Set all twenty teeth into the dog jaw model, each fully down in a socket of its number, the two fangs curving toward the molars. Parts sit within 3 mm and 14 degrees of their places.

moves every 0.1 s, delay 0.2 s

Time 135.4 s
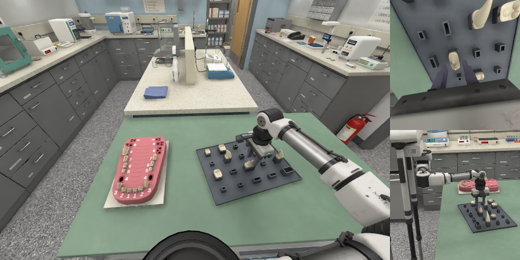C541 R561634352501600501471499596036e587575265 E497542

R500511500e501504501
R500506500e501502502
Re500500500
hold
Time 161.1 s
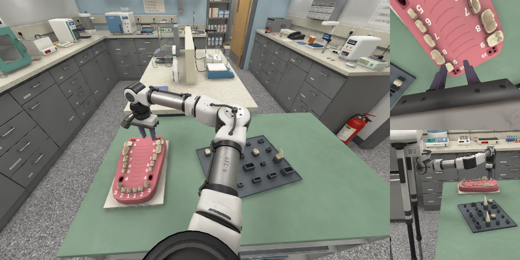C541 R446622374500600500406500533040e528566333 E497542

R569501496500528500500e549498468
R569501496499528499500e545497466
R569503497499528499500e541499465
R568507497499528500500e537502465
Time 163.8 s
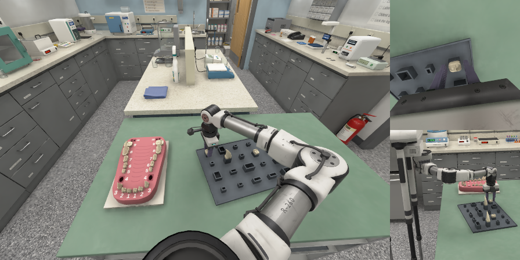C541 R513643372501600500472500596032e571575302 E497542

hold
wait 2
R500490500
R500478500e499486500
R497464501500499500500e498478500
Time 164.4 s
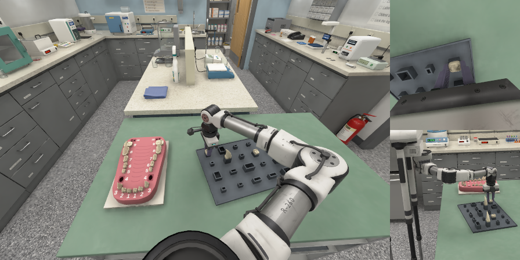C541 R513643372501600500472500596027e571575302 E497542

R491456501500496500500e495476503
R475457504500488500500e488480512
R458464506500480500500e479485523
R444477508500475500500e470490532
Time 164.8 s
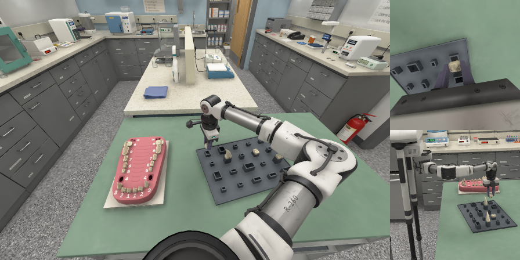C541 R511628373501600501468500595027e569566304 E497542

R437486509500473500500e464495536
R433494509500473500500e459498537
R432497509500472500500e457502535
R433499509500472500500e452503534
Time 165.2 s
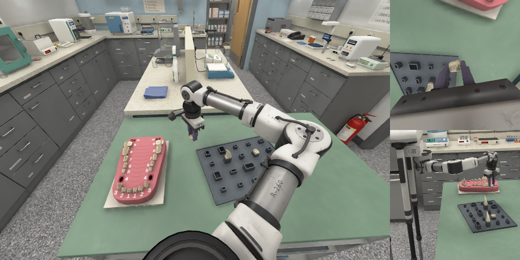C541 R488619375501600500437500578027e554563318 E497542

R433500509500472500500e451504530
R433501509501472501500e447504528
R433501509501472501500e445503524
R433501510501473500500e441505521
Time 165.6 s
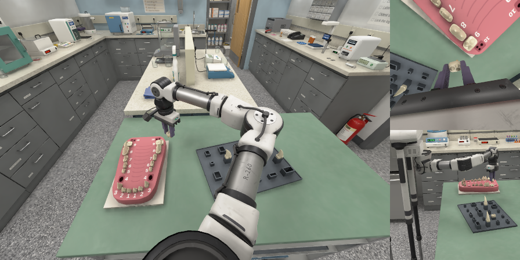C541 R463618378501600500414501551027e539564328 E497542

R433503510501473500500e439506517
R436506509501475501500e440508513
R443509508501478501500e445507508
R458514506501486501500e457508505
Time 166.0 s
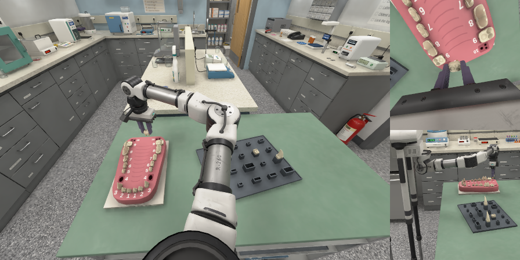C541 R436619381501600500401501515027e515566336 E497542

R473517505501493500500
R488517503
R496512501
R501507500
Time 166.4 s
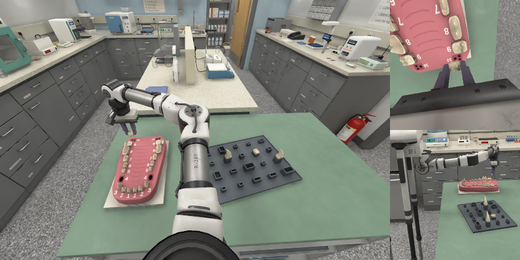C541 R417624383500600501400500492027e497569338 E497542

hold
hold
hold
R500506501499500501500
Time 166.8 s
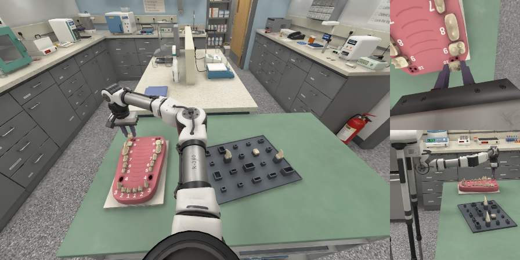C541 R416627383500600501400500492027e496571338 E497542

R501512501
R501516501
R500514500
R500512500
R500510500
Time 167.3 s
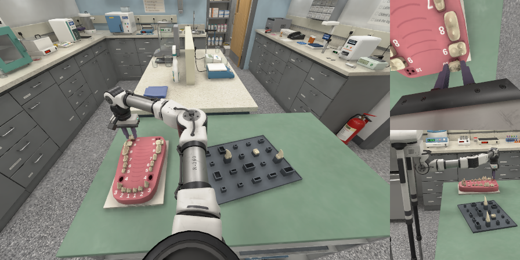C541 R417631384499600500400499492027e496573338 E497542

R500506500
R500503500
hold
hold
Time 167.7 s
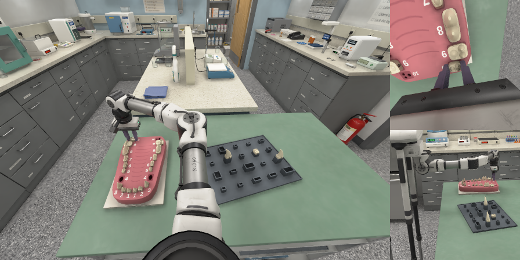C541 R416635384499600500400499492027e496575339 E497542

R500503500500500500510
R500503500500500500508
hold
hold
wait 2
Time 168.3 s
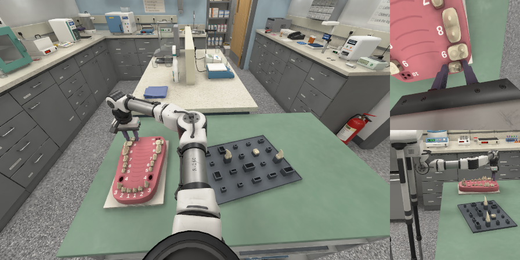C541 R417635384500600500400500492035e496575339 E497542

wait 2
R500490500e500492500
R501479500e500486500
R507468500e507482499
R517466499500502500505e517483498
R537471497500507500500e536485497
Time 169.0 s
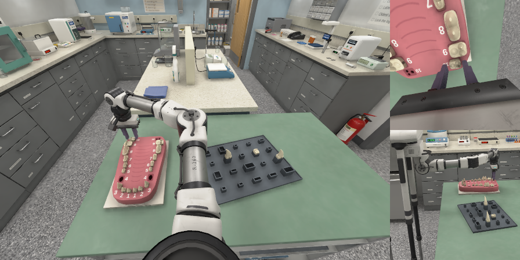C541 R417628384499600500400499492035e497571338 E497542

R555480495499512500500e552489494
R567488494499515500500e562491489
R569493494499517500500e561493485
R569498494499518500500e560497481
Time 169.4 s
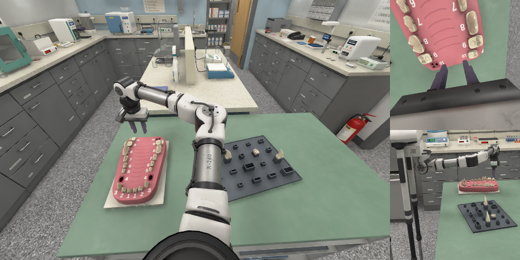C541 R434620383499600501400499504040e510567337 E497542

R570500494500518500500e558497477
R570501493500518500500e555499474
R570500493499518500500e551499471
R569500494499518500500e547499469
